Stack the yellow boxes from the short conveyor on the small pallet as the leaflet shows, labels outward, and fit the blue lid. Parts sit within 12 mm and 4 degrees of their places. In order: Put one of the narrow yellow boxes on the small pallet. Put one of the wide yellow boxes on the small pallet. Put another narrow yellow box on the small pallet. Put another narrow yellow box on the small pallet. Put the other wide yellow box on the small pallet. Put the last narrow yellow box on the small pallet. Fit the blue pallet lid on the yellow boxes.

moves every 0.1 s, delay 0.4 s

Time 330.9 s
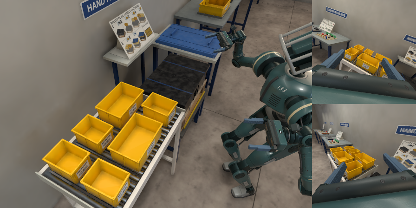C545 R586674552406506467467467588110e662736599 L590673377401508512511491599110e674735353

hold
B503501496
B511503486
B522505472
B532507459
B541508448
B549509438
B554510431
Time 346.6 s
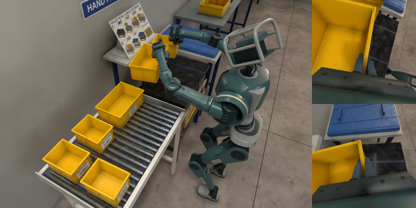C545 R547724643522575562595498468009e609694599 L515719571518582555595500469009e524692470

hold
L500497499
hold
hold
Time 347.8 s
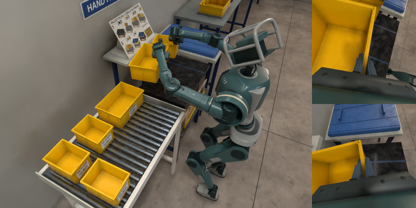C545 R547723643521575563595499468009e609694599 L515719571517582555595501469009e524693470

B501512463
B501516451
B501516451
B501513462
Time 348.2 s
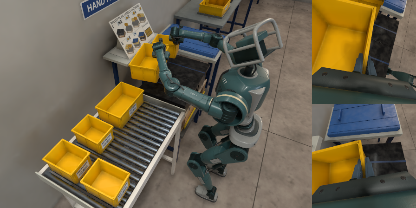C545 R548723643522575562595499467009e609694599 L516719572518582555595501468009e524693470

R499498499 B501506481
hold
L499498500
hold
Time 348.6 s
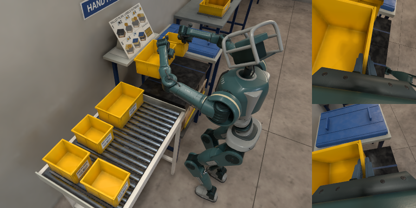C545 R569723647530575559589500455009e622694596 L527719581526581552589501455009e521693479

hold
hold
L504517500500500502500
L507535501498501502500
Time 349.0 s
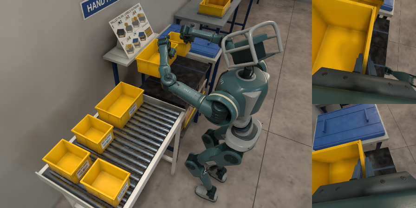C545 R571723648531575558588499453009e625694595 L528719582526582552588501453009e520693481

L505544501
L501542501
L499542499
L499542499
L500542500
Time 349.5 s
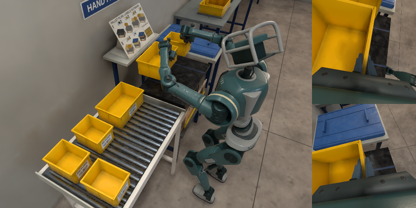C545 R571723648531575558588500453009e625694595 L529727582526583550588501453009e520696481

L500540500
L500531500
L499521500
L499513500
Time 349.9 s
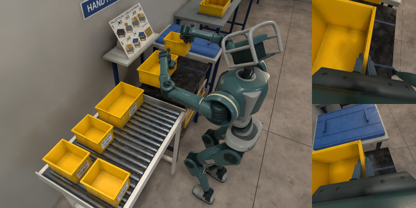C545 R571723648531575558588500453009e625694595 L530747583527583550588500452009e520707480

L500509499
L500504499
hold
hold
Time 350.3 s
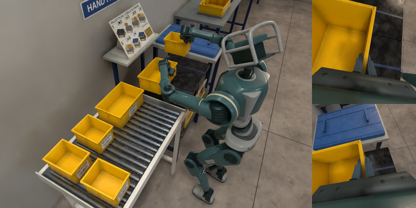C545 R571723648531575558588500453009e625694595 L530761583527583549588500452009e522714480

L500499499
L500500500499500499532
hold
L500501499
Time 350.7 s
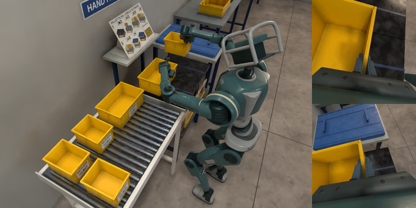C545 R571723648531575558588500453009e625694595 L530764583526583550588501452009e522715480

hold
hold
hold
R497499497 L500498500
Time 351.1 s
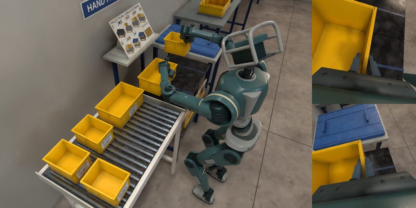C545 R571723648531575558588500453009e625694595 L530764583527583549588500452027e523715481

R482500485e486496495 L500486500
R467503473501501502500e472494490 L499472500
R465514472502501502500 L494459496501498500500
R474529478 L488455491501496500500
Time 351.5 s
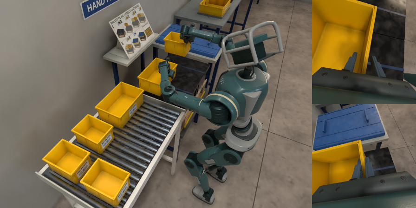C545 R571723648531575558588500453009e625694595 L530764583527583549588500452041e522715481

R487541488 L472467481501491500500
R495546495 L457483471501486500500
R500548498 L447493465502483500500
R500546498 L447497464503483499500
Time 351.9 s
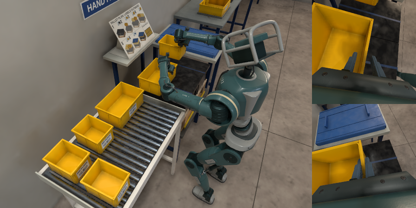C545 R559728638531575559588501452009e616694591 L528751582525582551589501454041e520710480

R499535498 L446499463502483499500
R498523497 L445499462502482500500
R497510496 L446499463502482500500
R498505495 L448499464502483500500
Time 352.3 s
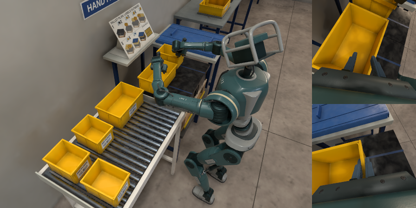C545 R557749636532575559588501452009e613703589 L509744569514581557597502474041e510705466

R498504496 L456499470502486500500
R499505498 L468500477501490500500
L483500488500494500500
L494500496
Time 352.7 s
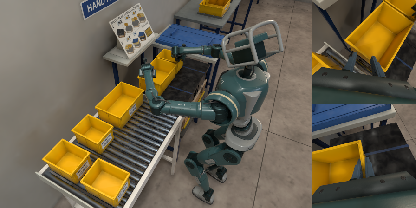C545 R556758634531575559588501452009e612709588 L485743553498579561600501501041e504706448

hold
hold
L500500501
R501503500501500499532
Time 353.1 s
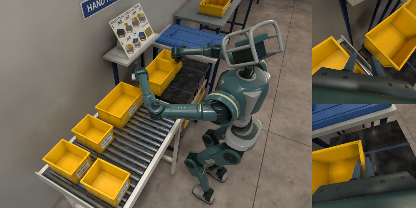C545 R555759634530575558588502452009e612709588 L474743545490578561599501514041e503706440

hold
hold
hold
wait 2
R500498500 L498500498501499500500
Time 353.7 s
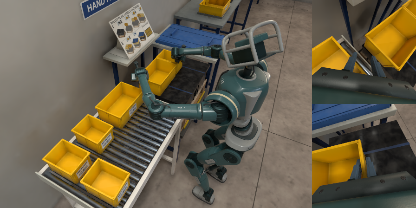C545 R556760633531575559588502452020e612710588 L473743545490578561599501514041e503706440

R499486500 L484499489501495500500
R498472500500499500500 L470499480501490500500
R493464496499493500500 L463498475502488500500
R487465492499486499500 L463499475502488500500
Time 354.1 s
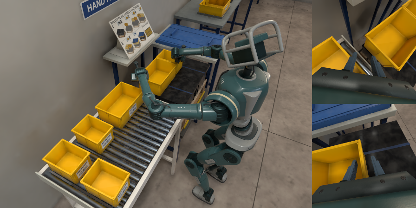C545 R556760634531574559588502452041e612710588 L473743545490578561599501514041e503706440

R480478489500479499500 L462499475502488500500
R475492486500474500500 L465499477502489500500
R474500484499472500500 L479499486501493500500
R473500483499471500500 L493499495
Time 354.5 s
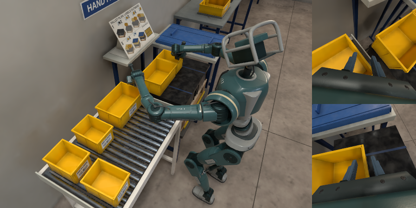C545 R554750633528575560590501456041e613705589 L463743538483577561597501526041e502706435

R474500482500472500500
R474500481500472500500 L500500500
R474500481499471500500
R473501481499471500500
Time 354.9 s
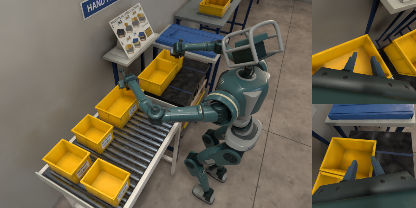C545 R544744627506575566600500491041e617702591 L449742529474576560592500540041e502706431

R474500481499472500500
R474500480499472500500e505498502
R475500479499471501500e504499502
R475500479499471501500e502500501
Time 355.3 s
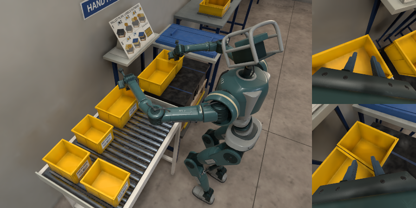C545 R533744619478575562594500534041e620702593 L449742529474576560591500540041e502706431

R476500478499471500500
R476500478500471500500
R476500478500471500500
R477500478499471500500
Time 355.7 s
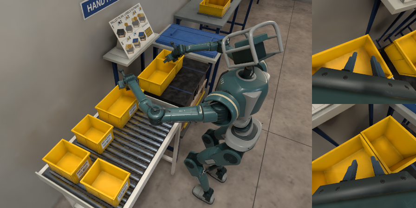C545 R521744610454575547571500570041e622702593 L449742529474576560591500540041e502706431

R477499478499472500500
R478500478500471501500
R478500477500471501500
R479500478500472500500
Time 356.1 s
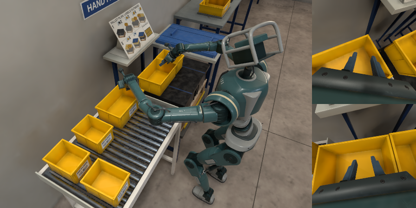C545 R511744600439576522534500594041e620703592 L449742529473576560591500540041e502706431

R483500481500476500500
R488500486500481500500
R493500492500489500500
hold
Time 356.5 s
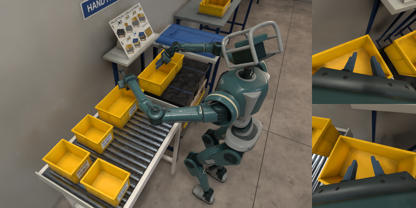C545 R501744591435576494492501600041e612706588 L449742529473576560591500541041e502706431

hold
R501500501
hold
hold
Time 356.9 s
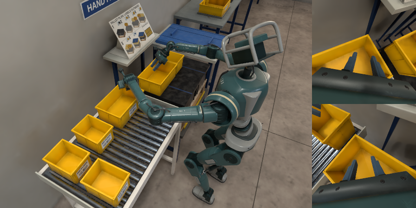C545 R495744584439576476464502593041e602707581 L449742529473576560591500541041e502706431

hold
R500501501 L500501500
hold
hold
hold
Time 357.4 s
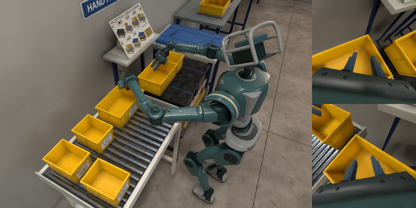C545 R495744584439576476464501593041e602707582 L449742529474576560591500540041e502706431

B500502504
B500507515
R500500499 B500515530
B499522544
B498528554
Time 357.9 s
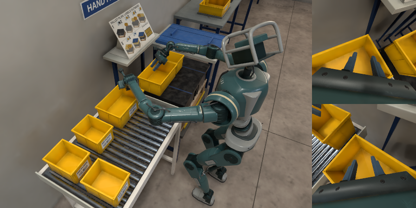C545 R495744584439576476464501593041e602707581 L449742529474576560591500540041e502706431

B498531561
B498531562
B499529558
B499525550
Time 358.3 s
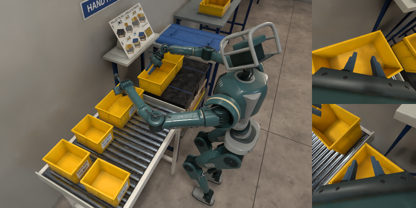C545 R483744569442576471457502590041e590707575 L441742510469576557588500548041e502706417

B499520540
B499512525
B500505511
B502505511
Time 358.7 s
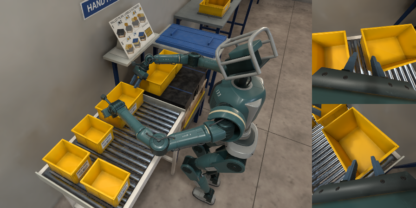C545 R460744530448576461441501581041e563707555 L430743464459576551578500563041e506706384

B505512525
B507520543
B508527557
B509531564
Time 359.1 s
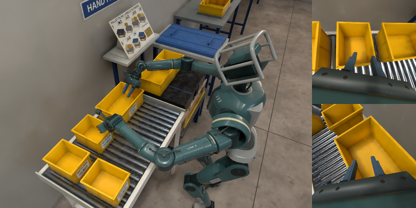C545 R452744510452576457434501575041e553707545 L427742442455576547572500569041e511706369

B509532566
B509530563
B508525554
B506519541
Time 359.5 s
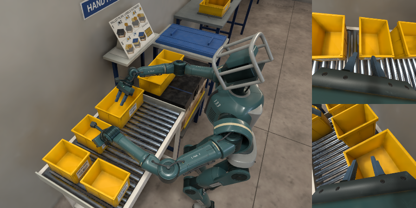C545 R440744485457576451426502567041e537707531 L424743415449576541563500577041e515706352

B503511524
hold
hold
hold
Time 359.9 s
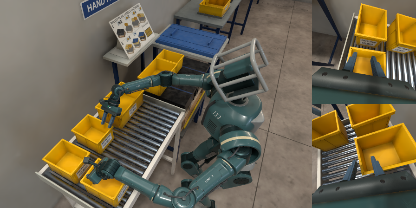C545 R429744440467576444415501552041e515707504 L426743368443576531548500588041e528706324

hold
hold
hold
hold
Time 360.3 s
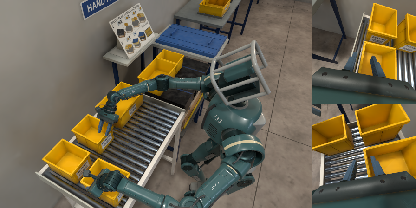C545 R428744431469576443413501549041e511707497 L428742358441576529544500590041e531706318

R499511499499500501500 L501516497
R498522499499499503500 L501532495
R498527499499499502500 L500537496
R499524500 L500533499
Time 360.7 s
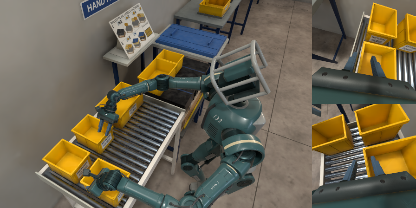C545 R428744431469576442413501549041e512707497 L428742359441576529544500590041e531706318

R500519500 L501525500
R500514500 L501517500
R500507500 L500507500
R500502500 L500502500
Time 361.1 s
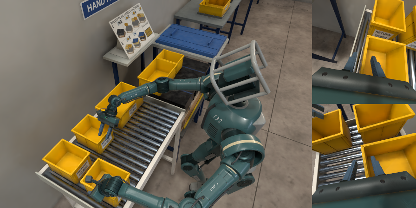C545 R427753430468574441412500548041e512711497 L428755357441576529544500590041e532711318

hold
hold
hold
hold
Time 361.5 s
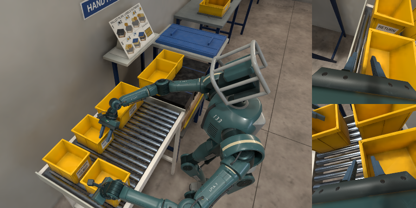C545 R427758431468574441412500548041e512714496 L428761357441576529544500590041e532714318

hold
L500499501
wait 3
R500500500500500500460 L500501500500500500460
hold
L500500500
hold
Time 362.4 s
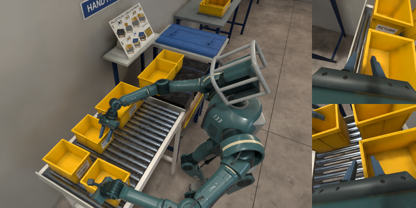C545 R427758431468574441412500548041e512714496 L428761357441576529544500590041e532714319

hold
hold
hold
hold
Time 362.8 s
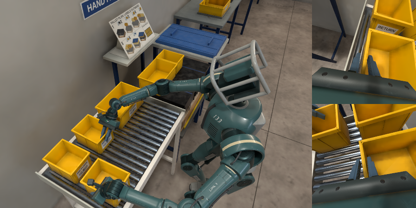C545 R427758431468574441412500548016e512714496 L428761357441576529544500590018e532714319

R500492500 L500495500
R500479500 L500485500
R499461500 L500474500
R500447500 L501467500
R499442501 L501464501
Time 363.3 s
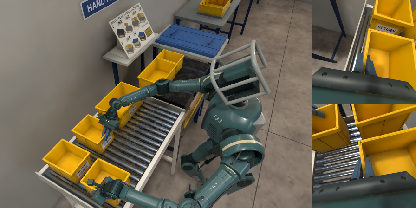C545 R427757431468574441412500548009e512714496 L428761357441576529544500590009e532714319

R499441501500501502500 L501462502
R504452512500506502500 L502462503
R512469530501514501500 L504464505
R518484545500520501500 L506466510
